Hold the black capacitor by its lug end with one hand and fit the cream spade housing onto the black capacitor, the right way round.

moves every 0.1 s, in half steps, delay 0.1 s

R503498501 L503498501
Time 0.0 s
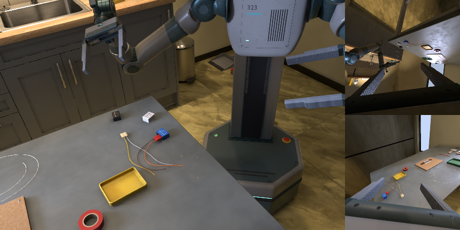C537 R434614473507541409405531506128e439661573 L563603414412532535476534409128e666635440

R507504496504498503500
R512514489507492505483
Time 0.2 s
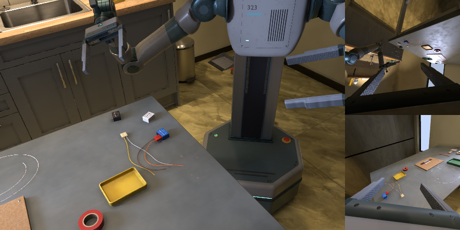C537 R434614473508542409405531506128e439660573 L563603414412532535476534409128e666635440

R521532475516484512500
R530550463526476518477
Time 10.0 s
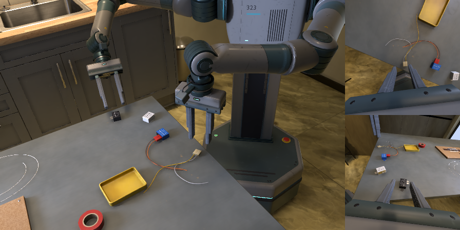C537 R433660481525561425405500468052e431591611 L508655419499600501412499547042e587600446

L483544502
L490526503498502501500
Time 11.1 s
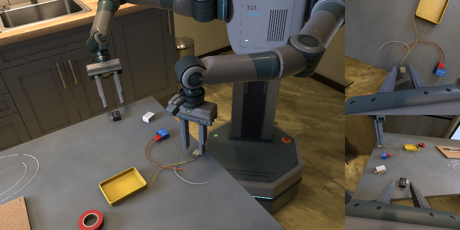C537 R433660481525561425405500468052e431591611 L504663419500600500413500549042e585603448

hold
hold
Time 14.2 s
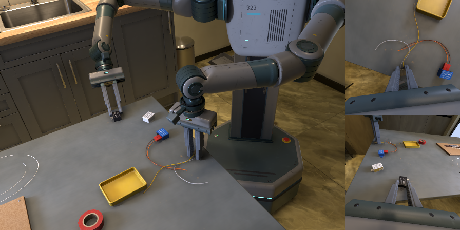C537 R434667477523562425405500470027e428591605 L504670420500600500414500550019e585607448

R541466462500484509500 L487470498497500511500
R566462437500476513500 L475470495494500519500
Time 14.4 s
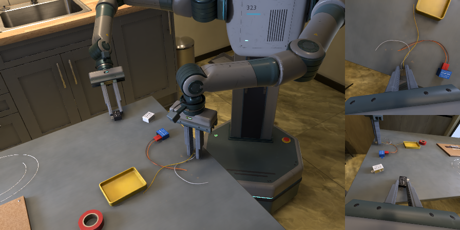C537 R436665476524562426405499468027e427590603 L504668420499600500414499551019e586606447

R585462418501468518500 L464472492493500524500
R601466405500462521500 L454476491491502530500
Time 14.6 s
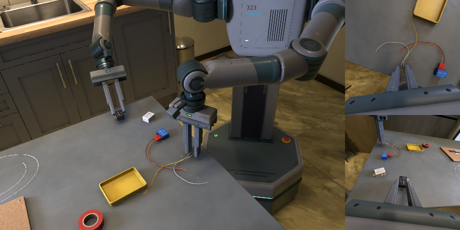C537 R441662470527563428408495461027e425591597 L501665419493600498414496550019e588605446

R608470401501460522500 L447476490489502535500
R613474402501458522500 L447476490489502535500
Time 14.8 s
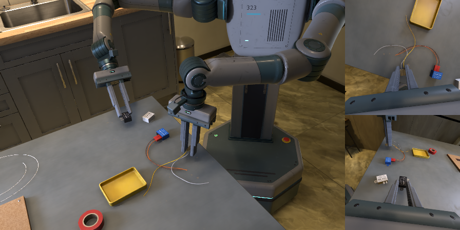C537 R449660462531566431413490451027e422593588 L497663418485599495415490551019e590606445

R615478406499458523500 L451476490489500535500
R617484409500456525500 L459478492493500529500
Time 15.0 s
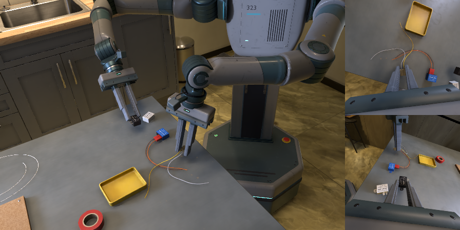C537 R458658454535568436421485441027e419598577 L493662417475597492416483552019e592607443

R616492412500456525500e491544344 L472484495494500522500
R611500419501460522500 L483490498
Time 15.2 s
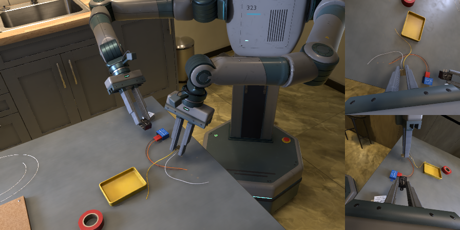C537 R468657446538571440430480431027e418602564 L489660416467594490418477552019e594608443

R601508427502466520500
R588518441501472515500
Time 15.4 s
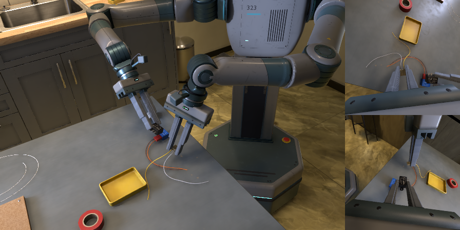C537 R475657441540573444438476425027e418603558 L488660416465593489419475553019e594609443

R577524454499478512500 L502496504
R557524467500486509500
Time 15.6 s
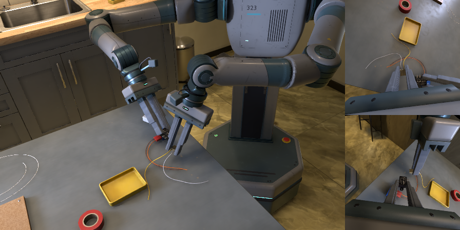C537 R484659434541576449448474419027e420607543 L487660416464593489419475553019e594609443

R542518477498490505500
R526510488
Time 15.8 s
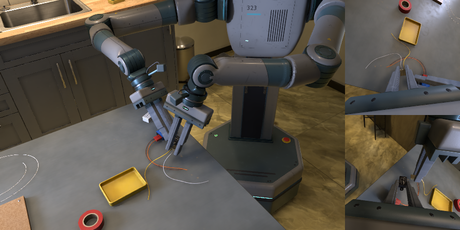C537 R489661431542576451452472417027e421608538 L487659416464593489419475553019e594609443

hold
hold
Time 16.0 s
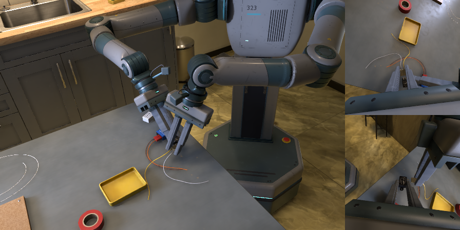C537 R491662430542577451454472416027e421609537 L487659416464593489419475553019e594609443

hold
hold
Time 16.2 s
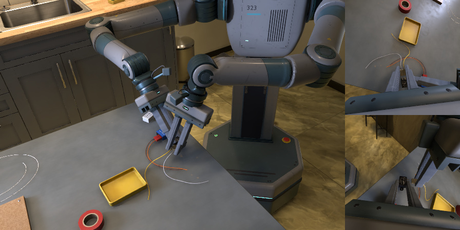C537 R491663430542576451454472416027e421609537 L487659416464593489419475553019e594609443

L504500503
R501496502501500502500 L506502506498502501500
L507504508
L507502510
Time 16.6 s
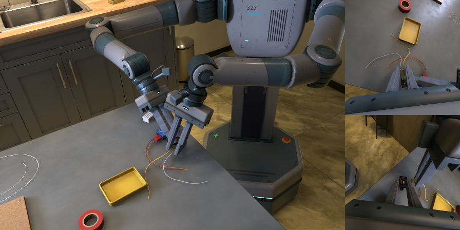C537 R491663430542577451454472416027e421609537 L488660416464593489419475553019e594609442

R503498501 L506500511500500500500
R502498499 L507500512502500499500
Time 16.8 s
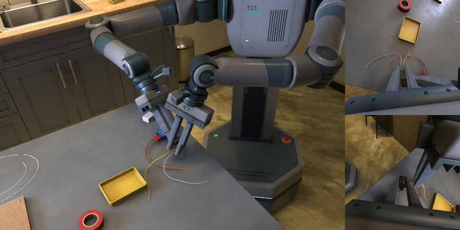C537 R491662430542577452454472416027e421609537 L488660417464593489419475554019e596610442

R501498497498502501500 L507502512
R500496496 L507502510504500498500
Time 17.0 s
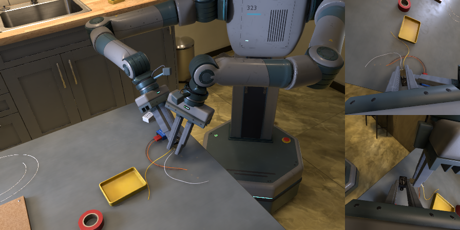C537 R491662430542577452454472416027e421609536 L488660418464593489419475553019e596610442

R500496496496502500500 L505502509
L505500509
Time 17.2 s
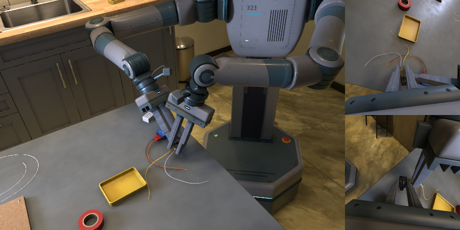C537 R491663430542577452454472416027e421609536 L489661418464593489419475553019e596610442

hold
hold
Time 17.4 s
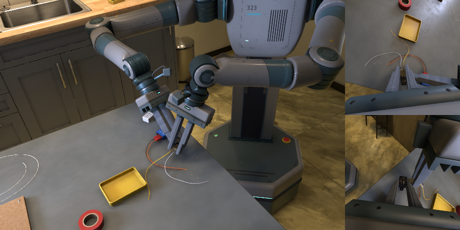C537 R491663430542577451454472416027e421609537 L489661418464593489419475553019e596610442

hold
R496492493496504502500 L505502509506492499500
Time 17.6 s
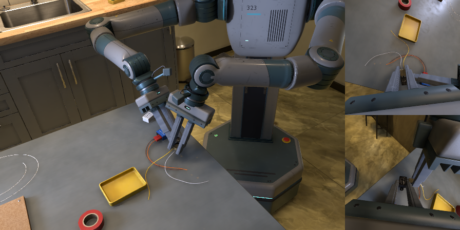C537 R491663430542577451454472416027e421609537 L489661418464593489419475553019e596610442

L507504510511482499500
R495492491 L508504511511482499500
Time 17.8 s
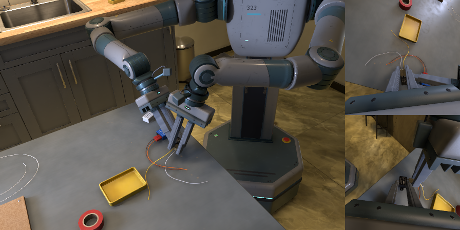C537 R491663430542577451454472416027e421609537 L489661418465593489417474549019e596610442

R495492491494504501500 L508504514506492499500
R494490489 L502502517498516496500
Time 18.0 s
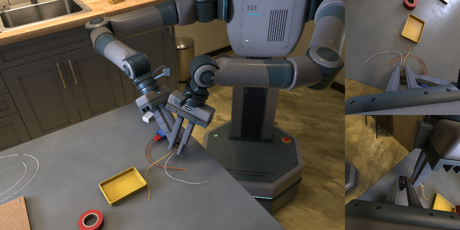C537 R491663430542577451454472416027e421609536 L489661418465593489415473545019e596610442

R493490488494506501500 L500502521493536495500e488504507
L501502522492536493500
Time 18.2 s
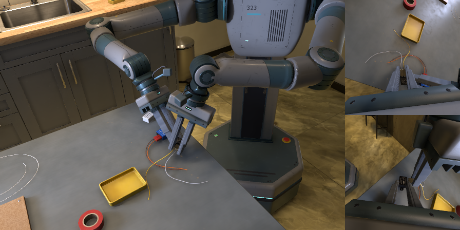C537 R491663430542577451454471416027e421609537 L489661418465593489417474549019e596610442

R492490486 L504504520500520496500
R492490486492506502500 L508506519510492497500
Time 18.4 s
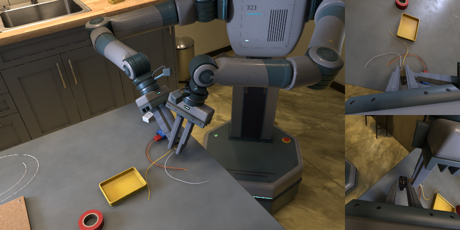C537 R491663430542577451454472416027e421609536 L489661418465593489422477558019e596610442

L513506516518470499500
R490488485 L511506517518470499500
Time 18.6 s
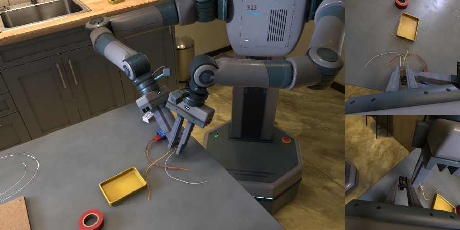C537 R491663430542577451454472416027e421609537 L489661418465593490419475553019e596611442

L510504519512484498500
L505504522503514496500
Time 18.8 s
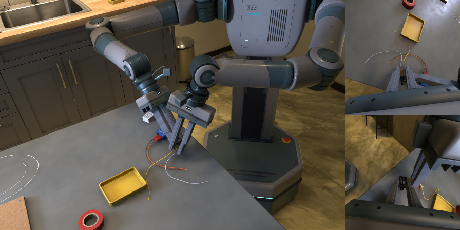C537 R491663430542577451454472416027e421609537 L490661418465593490415473545019e596611442

L500502525493536495500
L500502525493536495500
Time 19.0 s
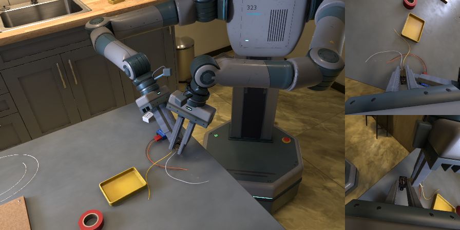C537 R491663430542577451454472416027e421609537 L490661418465593490417474549019e596611442

L503504523499520494500
L508504519510492497500
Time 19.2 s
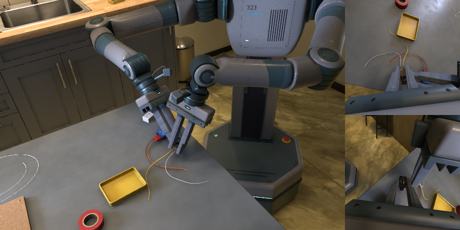C537 R491663430542577451454472416027e421609537 L489661419465593489422477559019e596610442

L511506517518470499500
L511506517518470499500
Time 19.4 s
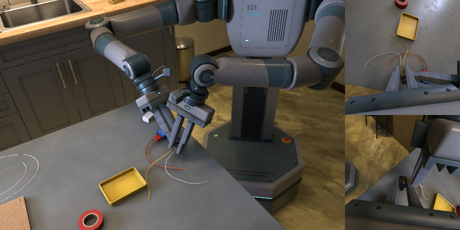C537 R491663430542577451454472416027e421609537 L489661419465593489419476553019e596611442

L510506518512484498500
L504504520503514496500
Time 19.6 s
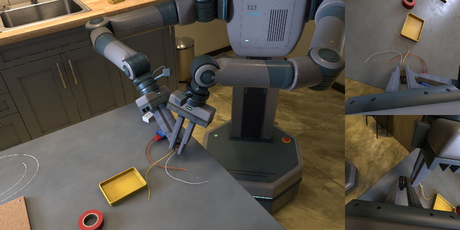C537 R491663430542577452455472416027e421609537 L490662419465593489416474547019e597611442

L501502522494534494500
L500502525494536494500
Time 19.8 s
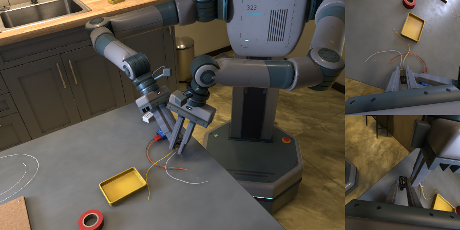C537 R491663430542577451454472416027e421609536 L490662419465593489417474549019e597611442

L503504523499520494500
L509504520510492497500
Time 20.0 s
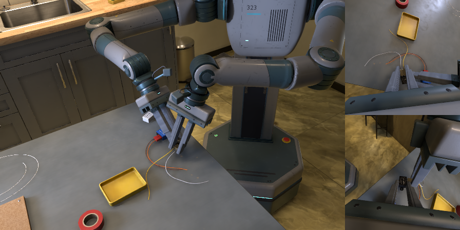C537 R491663430542577451454472416027e421609537 L489661419465593489422477559019e596610442

L511506517518470499500e494516506
L511506517519470501500
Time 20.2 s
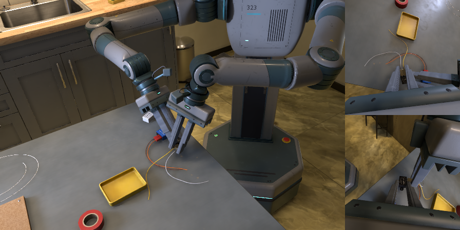C537 R491663430542577451454472416027e421609537 L490661419465593489420477556019e596610442

L510506518513484500500
L504504520503512496500
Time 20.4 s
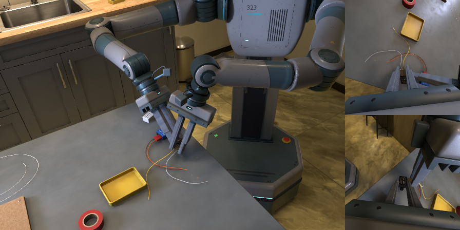C537 R491663430542577452455472415027e421609536 L490662419465593490415473546019e597612442

L501502522493534492500
L500502525493536492500
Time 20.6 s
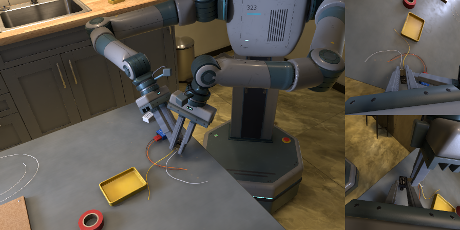C537 R491663430542577451454472416027e421609537 L490662419465593490418475552019e597611442

L503504523499522494500
L508504519511492499500
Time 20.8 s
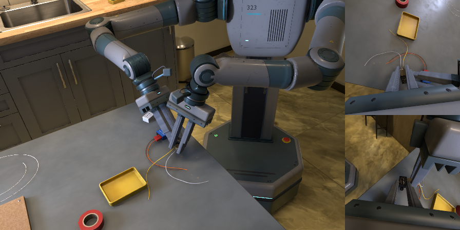C537 R491663430542577451453472416027e421609537 L489661419465593489422477558019e596611442

L511506517518470499500
L511506517518470499500
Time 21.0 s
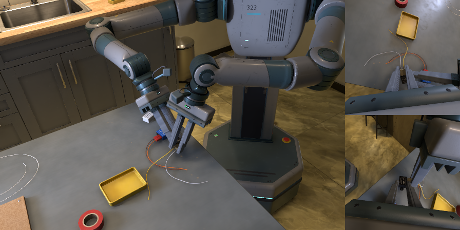C537 R491663430542577451454472416027e421609537 L490662419465593490419475553019e597611442

L508504519512484498500
L504504520501514497500
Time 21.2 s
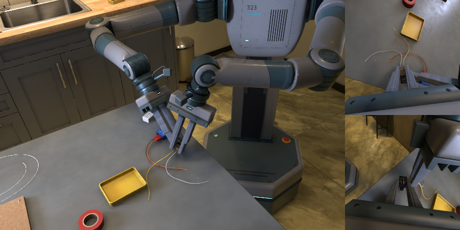C537 R491663430542577452455472415027e421609536 L490662419465593490415474546019e597611442

L501502522494534494500
L502502524494536494500
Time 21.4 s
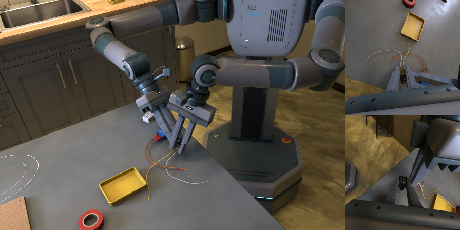C537 R491663430542577451454472416027e421609537 L490662419465593490418475552019e597611441

L503504523500520496500
L507504521510492497500
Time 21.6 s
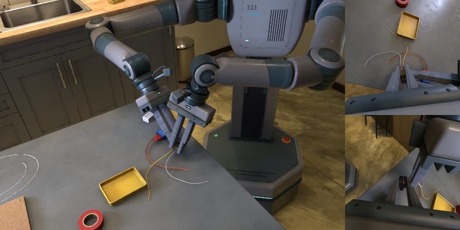C537 R491663430541576451453471416027e421609537 L490662420465593490422477558019e597611442

L512506518516472500500
L511506517518470499500
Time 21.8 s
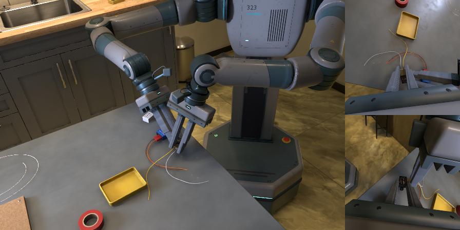C537 R491663430542577451454472416027e421609537 L490662420465593489419476553019e597611441

L510506518513484500500
L504504520503512496500
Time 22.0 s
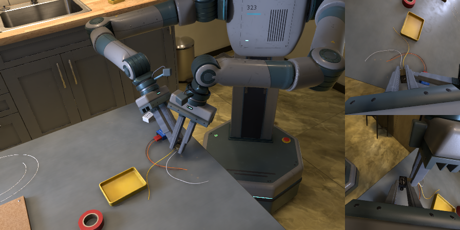C537 R491663430542577452455472415027e421609536 L490662420465593490415473546019e597611441

L501502522494532494500
L502502524494534494500
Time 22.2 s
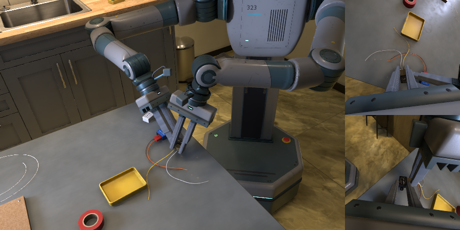C537 R491663430542577451454472416027e421609536 L490662420465593489417474549019e597611441

L502504521499520494500
L506504519508496498500e489512506
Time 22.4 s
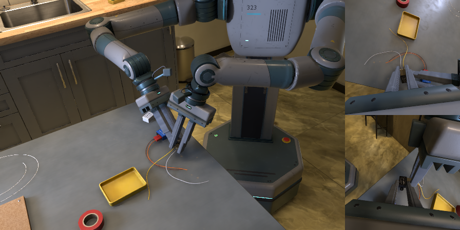C537 R491663430541576451453471416027e421609537 L490662420465593489421477557019e597610441

L510506518515480499500
L510504518515478499500
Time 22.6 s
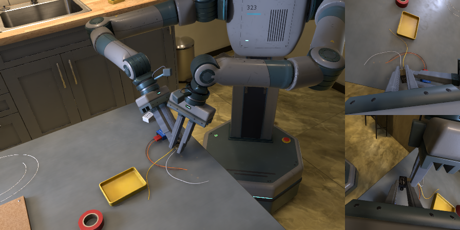C537 R491663430542577451454472416027e421609537 L490662420465593489419476553019e597611441

L508504519511488499500
L504504520503508496500
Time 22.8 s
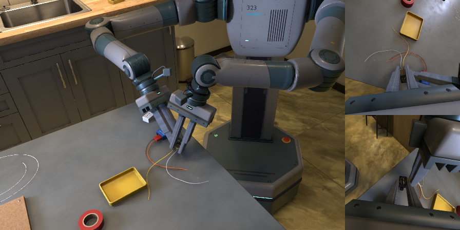C537 R491663430542577451454472416027e421609537 L490662420465593490416474548019e597612441

L502502521497524495500
L502502521499524494500
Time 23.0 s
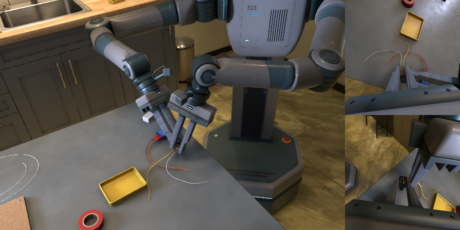C537 R491663430542577451454472416027e421609537 L490662420465593489418475552019e597611441

hold
L506504519507500496500
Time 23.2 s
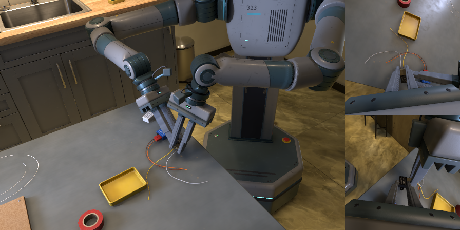C537 R491663430541576450453471417027e421609537 L490662420465593490420476555019e597611441

L508506519511488499500
L510504518511486499500
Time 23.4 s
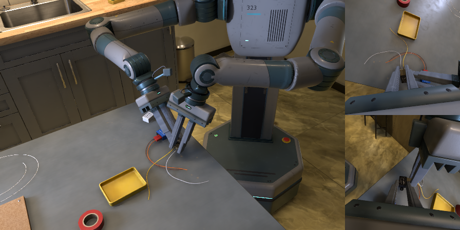C537 R491663430542577451454471416027e421609537 L490662420465593490419475553019e597611442

L508504519
R491488484492508502500 L506504519505502497500
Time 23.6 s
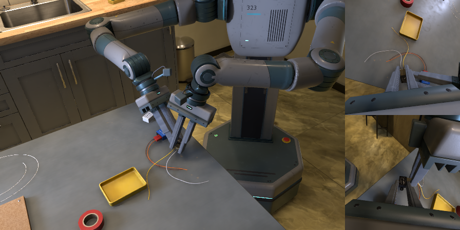C537 R491663430542577452455472415027e421609536 L490662420465593490417474550019e597611441

R490488482 L504504520504508495500
L504504520504510495500
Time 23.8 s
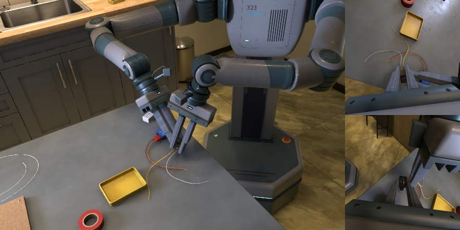C537 R491663430542577451454471416027e421609537 L490662420465593490417475550019e597611441

hold
hold
